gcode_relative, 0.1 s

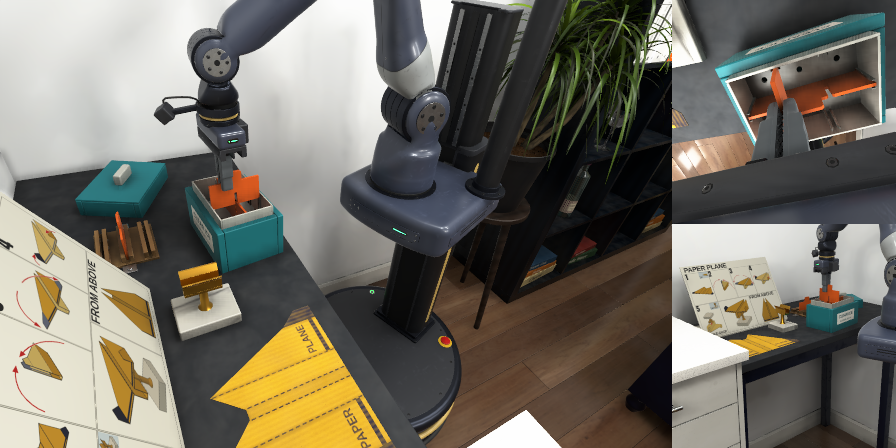R 418 -164 157, 0 0 -100, -23 -97 0, 3. Base. Camera 768 398 541, -63 -51 -59, -67 74 8

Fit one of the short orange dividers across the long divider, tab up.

G91 G1 X0.1 Y-0.1 Z-9.2 A0.0 B0.0 C0.0 S0.2
